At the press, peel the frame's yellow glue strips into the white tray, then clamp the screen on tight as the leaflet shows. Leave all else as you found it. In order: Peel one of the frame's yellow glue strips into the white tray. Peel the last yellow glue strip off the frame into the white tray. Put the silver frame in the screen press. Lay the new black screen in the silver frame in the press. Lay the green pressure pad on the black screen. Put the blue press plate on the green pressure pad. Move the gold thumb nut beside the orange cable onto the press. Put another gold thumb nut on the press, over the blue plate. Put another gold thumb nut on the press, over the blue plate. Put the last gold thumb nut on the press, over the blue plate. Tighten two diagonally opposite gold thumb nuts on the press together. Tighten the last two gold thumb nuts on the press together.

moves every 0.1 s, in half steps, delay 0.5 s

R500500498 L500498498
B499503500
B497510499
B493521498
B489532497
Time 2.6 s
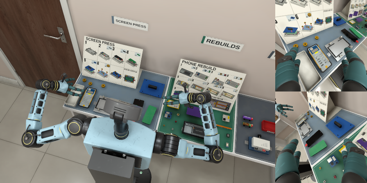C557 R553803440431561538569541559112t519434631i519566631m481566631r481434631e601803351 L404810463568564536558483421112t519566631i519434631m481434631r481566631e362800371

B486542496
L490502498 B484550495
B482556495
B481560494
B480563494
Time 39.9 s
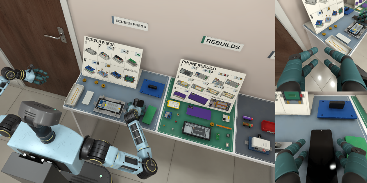C557 R502844446518570570597500475079t519452631i519548631m481548631r481452631e512808334 L351808481567564537548500412015t519516631i519484631m481484631r481516631e280799397

Rt500497500i500504500m500504500r500496500
Rm500506500
R500498498m500507499r500494499
Rm500504499r500497499
Rm500501500
Rt500499500r500501500
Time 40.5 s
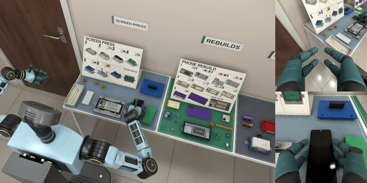C557 R502844446518570569597500475058t519462631i519535632m481541631r481458632e512808334 L351808481567564537548500412015t519516631i519484631m481484631r481516631e280799397

Rm500499500
hold
Rt500504500i500496500m500495500r500505500
Rm500495500r500505500
Rt500504500m500495500r500505500
Rt500501500i500499500m500498500r500502500
Rt500504500i500494500m500493500r500507500
Rt500507499i500489499m500488499r500513499
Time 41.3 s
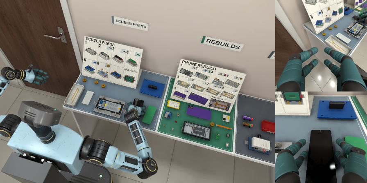C557 R502844446518570569597500475075t519454631i519545632m481546631r481454631e512808334 L351808481567564537548500412015t519516631i519484631m481484631r481516631e280799397

Rt500508499i500487499m500485499r500515499
Rt500499500i500502500m500498500r500501500
Ri500506500r500501500
hold
R500484498m500497500r500503500
R500460498
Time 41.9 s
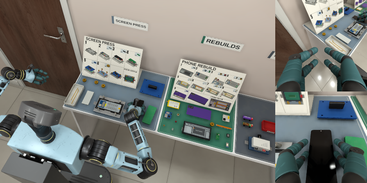C557 R502844446518570569597500475061t519461631i519538631m481542631r481459631e512808334 L351808481567564537548500412015t519516631i519484631m481484631r481516631e280799397

R496432499502498500500r500504500
R490412498500492500500m500496500
R477412500500478500500
R458428502500460500500m500495500r500505500
R439452505500444500500e516466504
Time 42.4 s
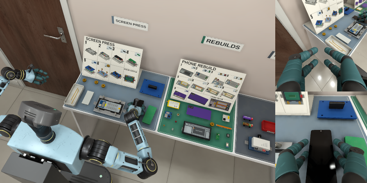C557 R502844446518570569597500475063t519460631i519539631m481542631r481458631e513808334 L351808481567564537548500412015t519516631i519484631m481484631r481516631e280799397

R426474506500432500500r500506500e511478507
R418488508502422500500m500495500e504494516
R413496509502418500500m500494500
R411500509502414500500r500506500
R409500508500414500500r500507500
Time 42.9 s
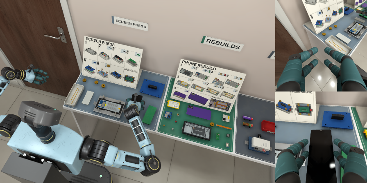C557 R499828446511570571599500485063t519460631i519540631m481542631r481458631e517800335 L351808481567564537548500412015t519516631i519484631m481484631r481516631e280799397

R409500508500412500500m500493500
R407498509501412502500
R409498508501416502500r500507500
R416496506501424502500r500508500
R429504505500434500500m500492500
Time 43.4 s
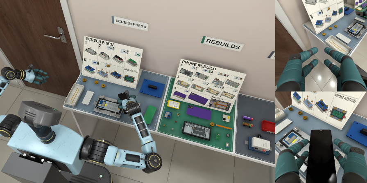C557 R481825448474570566593499538064t519460631i519540631m481542631r481458631e518799339 L351808481567564537548500412015t519516631i519484631m481484631r481516631e280799397

R441516504500444500500
R456532501500458500500
R473540499r500508500
R488536497500490500500m500491500r500509500
hold
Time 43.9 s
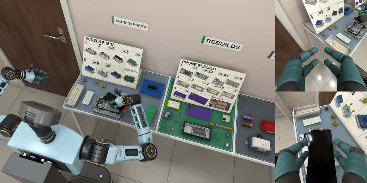C557 R462825449440570539554500584064t519460631i519540631m481542631r481459631e512807356 L351808481567564537548500412015t519516631i519484631m481484631r481516631e280799397

R500508498
Rm500490500
hold
Rr500510500
R501502496
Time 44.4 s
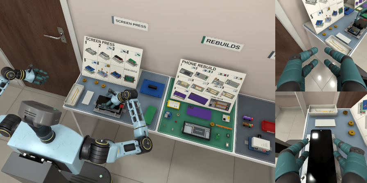C557 R453831450431570521529500596064t519460631i519540631m481541631r481459631e507811366 L351809481567564537548500412015t519516631i519484631m481484631r481516631e280799397

R503516497500500498500
R503530497m500490499
R503540497499498496500m500489499r500511499
R503540497
R503528497
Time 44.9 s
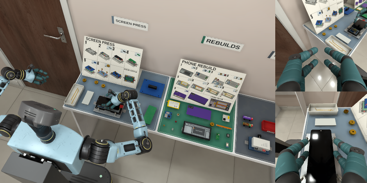C557 R453832450431570521529500596064t519460631i519540631m481541631r481459631e507811366 L351808481567564537548500412015t519516631i519484631m481484631r481516631e280799397

hold
Rm500489499
Rr500512499
Rm500488499
hold
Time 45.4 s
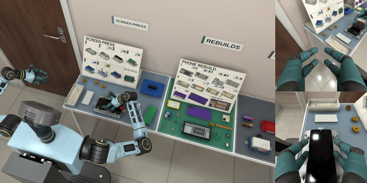C557 R453837450432571520528500596064t519460631i519540631m481541631r481459631e506812365 L351808481567564537548500412015t519516631i519484631m481484631r481516631e280799397

Rt500491500i500509500m500497500r500503500
Rm500499500r500501500
Rt500493500m500500501r500500501
Rm500501501r500499501
Rm500502501r500498501
Rm500503500r500497500
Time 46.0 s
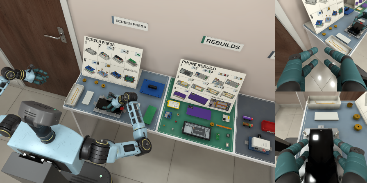C557 R453840449433571520528500596064t519460631i519540631m481541631r481459631e506813364 L351808481567564537548500412015t519516631i519484631m481484631r481516631e280799397

Rm500504499r500496499
Rm500504499r500496499
Rr500496499
Rm500502500
hold
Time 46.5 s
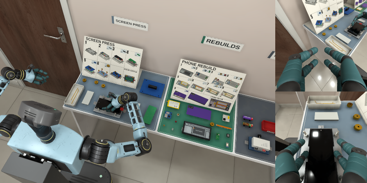C557 R453840449433571520528500596080t519452631i519548631m481543632r481457632e506813364 L351808481567564537548500412015t519516631i519484631m481484631r481516631e280799397

Rm500501500
R500498498t500505500i500494500m500494500r500506500
R499494498t500511500i500488500m500489500r500512500
R499488498t500511500i500488500m500489500r500512500
R497486497t500511500i500488500m500489500r500512500
R499486498t500507500i500493500r500507500
R499490498i500494499m500494499r500506499
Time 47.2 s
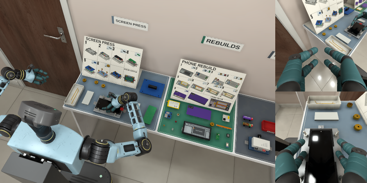C557 R453840449433571520528500596080t519452631i519548631m481548631r481452631e506813364 L351808481567564537548500412015t519516631i519484631m481484631r481516631e280799397

Rt500504500i500496500m500496500r500504500
Rt500501500i500499500m500499500r500501500
R500500498t500505499i500494499m500494499r500506499
Rt500503500i500498500m500497500r500503500
R500502498t500504499i500495499m500495499r500505499
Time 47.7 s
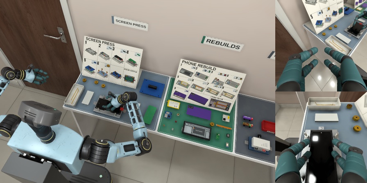C557 R453838449433571520528500596053t519466631i519535631m481535631r481465631e507812365 L351808481567564537548500412015t519516631i519484631m481484631r481516631e280799397

Rt500500501i500500501m500500501r500500501
R500502498t500499500
R500504498
R500506498
R500506498
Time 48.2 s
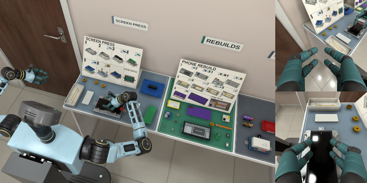C557 R453838449433571520528500596042t519471631i519529630m481530631r481471630e507812365 L351808481567564537548500412015t519516631i519484631m481484631r481516631e280799397

R500506498
hold
R500504498
hold
Rm500499499
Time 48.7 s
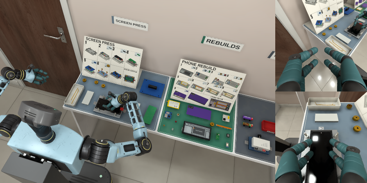C557 R453838449433571520528500596043t519471631i519529631m481530632r481471631e506812365 L351808481567564537548500412015t519516631i519484631m481484631r481516631e280799397

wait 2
R500498498
R500494498
R500490500
R500488500
R500494498
R500504498
R500510498
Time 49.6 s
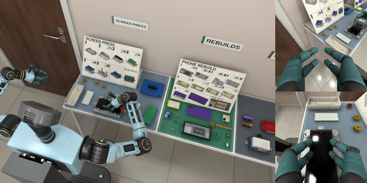C557 R453839449432571520528500596043t519471631i519529631m481529631r481471631e506813365 L351808481567564537548500412015t519516631i519484631m481484631r481516631e280799397

R500510498
hold
R499502496
R500502494
hold
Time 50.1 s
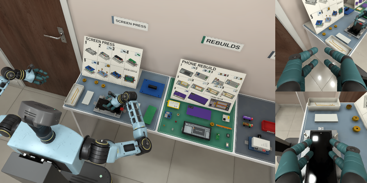C557 R453838450433571520528500596043t519471631i519529631m481529631r481471631e506812365 L351808481567564537548500412015t519516631i519484631m481484631r481516631e280799397

hold
hold
R501478496t500494500i500506500m500507501r500492500
R503452497500502500500t500485500i500515499m500515500r500480499
R512428495500508500500r500482499e510484501
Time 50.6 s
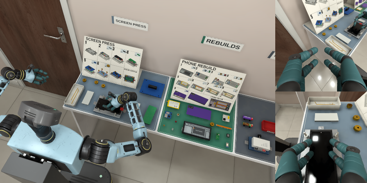C557 R453839450433571520528500596043t519471631i519529631m481529631r481472631e506813365 L351808481567564537548500412015t519516631i519484631m481484631r481516631e280799397

R520424493500514500500t500491500i500510500r500489500
R518446492500512500500m500505500r500497500
R512470495
Ri500501500
hold
hold
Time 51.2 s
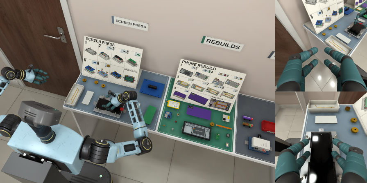C557 R453833449433571521529500596064t519459631i519539631m481539631r481459631e508811365 L351808481567564537548500412015t519516631i519484631m481484631r481516631e280799397

hold
Re494510500
Re484522504
Re476532506
hold
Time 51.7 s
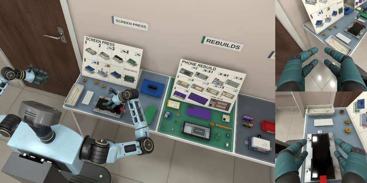C557 R456826449434571524534500594072t519456631i519544631m481544631r481455631e509809364 L351808481567564537548500412015t519516631i519484631m481484631r481516631e280799397

R500500498500502500500
hold
hold
R529494491502518500500
R559488486501538502500
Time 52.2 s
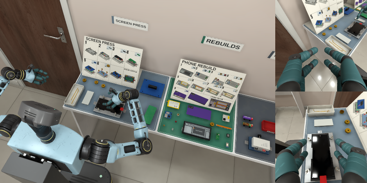C557 R456826449434571524534500594072t519456631i519544631m481544631r481455631e507812364 L351808481567564537548500412015t519516631i519484631m481484631r481516631e280799397

R592488478501560502500e533486403
R610492472503574503500e533478387
R621496469503580503500e529470377
R623496469503582503500e520466379
R623496469503582503500e507472390
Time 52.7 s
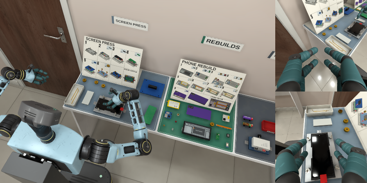C557 R458826448435571528539500592072t519456631i519544631m481544631r481455631e506813363 L351809481567564537548500412015t519516631i519484631m481484631r481516631e280799397

R623496469504584501500e493486405
R623498469506584501500
R623500469506584500500
R619508470504584499500
R612518473504582499500
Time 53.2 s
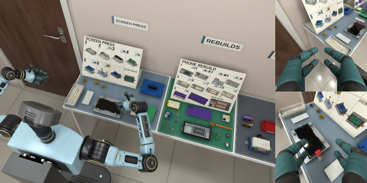C557 R482824444458569559581500558072t519456631i519544631m481544631r481455631e513808340 L351808481567564537548500412015t519516631i519484631m481484631r481516631e280799397

R595532475504576499500
R578540478504566499500
R556540483502552499500
R538536487500538498500
R522524493500524498500
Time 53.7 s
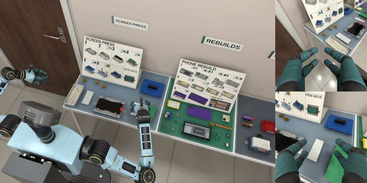C557 R508825438498566575600500503072t519456631i519544631m481544631r481455631e509809324 L351808481567564537548500412015t519516631i519484631m481484631r481516631e280799397

hold
hold
hold
hold
R499500498
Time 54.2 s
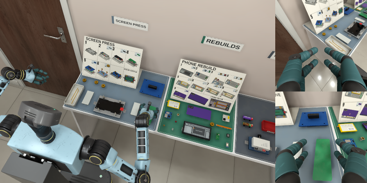C557 R523832435528564571593500463072t519456631i519544631m481544631r481455631e503816322 L351808481567564537548500412015t519516631i519484631m481484631r481516631e280799397

R499502498
R500514498
R500526498
R500536498500500502500
R500540498e484514496
R500538498
R499534498500498500500
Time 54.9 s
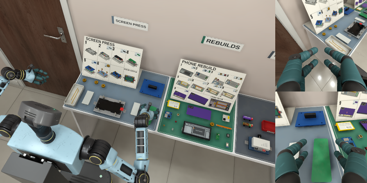C557 R524833435531564570592499460072t519456631i519544631m481544631r481455631e502817322 L351808481567564537548500412015t519516631i519484631m481484631r481516631e280799397

R499520498
hold
hold
R500500498
hold
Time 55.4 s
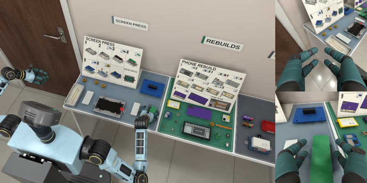C557 R524840435531564570592500460072t519456631i519544631m481544631r481455631e500819321 L351808481567564537548500412015t519516631i519484631m481484631r481516631e280799397

hold
Rt500511500i500489500m500489500r500512500
Rt500503500i500495500m500495500r500506500
Rt500503500
Rt500505500i500495500m500495500r500505500
Rt500505500r500505500
Rt500505500m500495500
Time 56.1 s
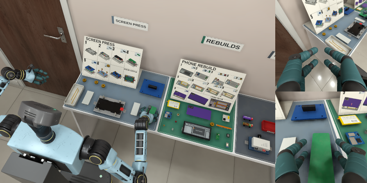C557 R524843435530564570592500461072t519456631i519544631m481544631r481455631e499820321 L351808481567564537548500412015t519516631i519484631m481484631r481516631e280799397

Rt500501500
Rt500504499i500493499m500492499r500509499
Rt500507499i500488498m500486498r500514498
Rr500514498
R500484498t500498500i500503500m500498500r500502500
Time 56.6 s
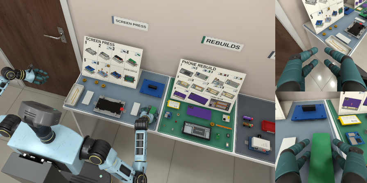C557 R524843435530564570592500461055t519465631i519536631m481536631r481464631e499820321 L351808481567564537548500412015t519516631i519484631m481484631r481516631e280799397

R500458498m500497500r500502500
R494430500500496500500r500503500
R481412503500488500500
R459416508500472500500m500495500r500504500
R434436514500454500500r500505500e530468505
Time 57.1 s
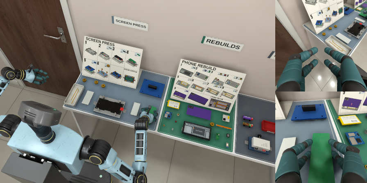C557 R524843435530564570592500461037t519472630i519525630m481535631r481465631e499820321 L351808481567564537548500412015t519516631i519484631m481484631r481516631e280799397

R413460519500436500500m500494500e528468505
R395480523500424500500m500494499r500506499e529468509
R384492526502414500500r500506500e532464520
R378498527501410502500m500493499r500507500e536464536
R375498528501410502500m500493499e536470554
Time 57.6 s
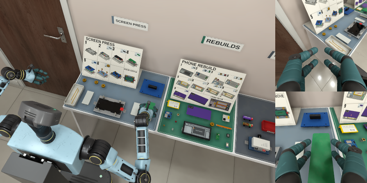C557 R521830435526564572594500466049t519467631i519532631m481536631r481464631e504815322 L351808481567564537548500412015t519516631i519484631m481484631r481516631e280799397

R376498526501410502500r500508499e526486575
R376498526501410502500m500493499e511508594
R376498526501408502500m500492499r500509499e496526613
R378498527502410500500e480536627
R382496526502414500500r500509498
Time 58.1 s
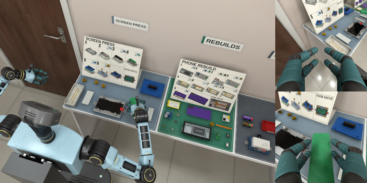C557 R496825441481565574597500525049t519467631i519532631m481535631r481464632e510808325 L351808481567564537548500412015t519516631i519484631m481484631r481516631e280799397

R395502523502424500500m500491498
R411510519500436500500r500510498
R435522512500454500500m500490498
R459534506500472500500
R482534499m500489499
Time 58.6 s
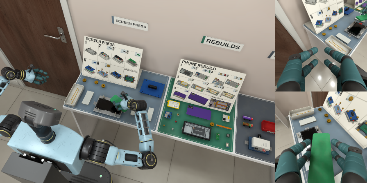C557 R470825447440564548563500578049t519467631i519532631m481535631r481465632e512810344 L351808481567564537548500412015t519516631i519484631m481484631r481516631e280799397

Rr500511499
hold
R500502498m500488499
Rr500512498
hold
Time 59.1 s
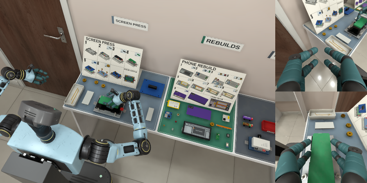C557 R454829450427564522529500596049t519467631i519532631m481535631r481465631e505814364 L351809481567564537548500412015t519516631i519484631m481484631r481516631e280799397

Rm500487498
R500500498r500513498
R500514498502498500500
R501530496m500486498
R501540496
R501538496r500514498
R503526497m500485498
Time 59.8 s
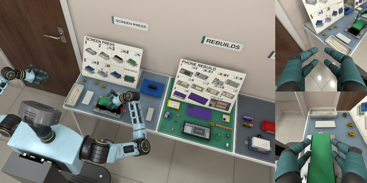C557 R454831450427564522528500596049t519467631i519532631m481535631r481465631e505815364 L351808481567564537548500412015t519516631i519484631m481484631r481516631e280799397

hold
hold
Rr500515497
Rm500484497
hold
